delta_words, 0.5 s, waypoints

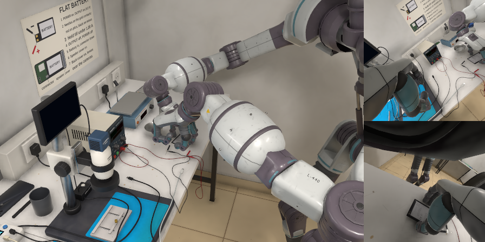R 4 851 1228, 0 100 0, 87 0 -50, 62, tips 21 17 153, 30 99 155, 6 100 154. L -34 646 874, 0 100 1, 88 1 -47, 12, tips 24 -36 134, 26 -81 135, 9 -55 92. Base. Camera 872, 0 53 85, 100 0 0

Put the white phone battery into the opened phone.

R tipnear 1 close 36t502526496i500483498m500491499 L right 0 tipaway 0t500500500i500500500m500500499 B500500500
